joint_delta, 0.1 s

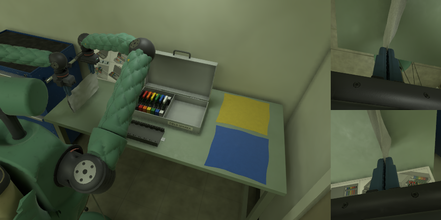R joints 117 2 -113 82 -59 74 70, 764 225 1012, 0 0 -100, 0 100 0, 2. L joints 123 59 -111 136 106 -84 73, 524 225 1012, 0 0 -100, -1 -100 0, 2. Torso joints 564. Base. Camera -252 -603 1835, 70 22 -68, 33 -94 3

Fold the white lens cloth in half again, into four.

R500500500500500500500503 L500500500500500500500498 B500500500
